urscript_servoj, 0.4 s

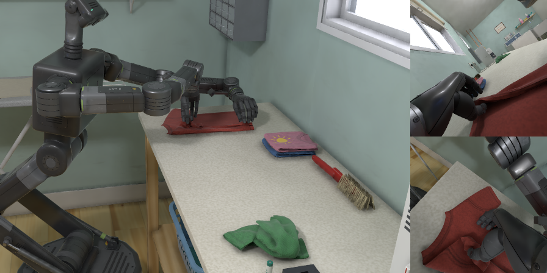R joints 96 -12 -85 67 96 -77 -27, 418 192 888, 7 -30 -95, -24 92 -31, 60, tips 15 9 125, 21 84 125, 4 84 125, -13 85 121, -28 87 109. L joints 67 39 -50 56 136 -61 -81, 651 199 895, 26 -62 -74, -29 69 -67, 24, tips 15 -27 124, 21 -67 125, 4 -67 125, -12 -67 122, -28 -69 109. Torso joints 214. Base. Camera 677 -1661 1638, -9 91 -40, 99 11 3
servoj([1.6794, -0.2085, -1.4916, 1.1618, 1.6782, -1.3435, -0.4703]) # right
rq_move(95) # right
set_thumb([0.015, 0.009, 0.125]) # right
set_index([0.021, 0.084, 0.125]) # right
set_middle([0.004, 0.084, 0.125]) # right
set_ring([-0.013, 0.085, 0.121]) # right
set_little([-0.028, 0.087, 0.109]) # right
servoj([1.1712, 0.6846, -0.8736, 0.9732, 2.3714, -1.0587, -1.4095]) # left
rq_move(191) # left
set_thumb([0.015, -0.027, 0.124]) # left
set_index([0.021, -0.067, 0.125]) # left
set_middle([0.004, -0.067, 0.125]) # left
set_ring([-0.012, -0.067, 0.122]) # left
set_little([-0.028, -0.069, 0.109]) # left
set_torso([0.214])
set_base([0.000, 0.000, 0.0000])

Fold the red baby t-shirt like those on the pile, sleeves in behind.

servoj([1.6793, -0.1914, -1.4796, 1.1859, 1.6770, -1.3325, -0.4650]) # right
set_index([0.021, 0.084, 0.126]) # right
servoj([1.2091, 0.7125, -0.9205, 1.0013, 2.3112, -1.0598, -1.3435]) # left
rq_move(190) # left
set_middle([0.004, -0.066, 0.125]) # left
set_base([0.000, 0.000, 0.0001])
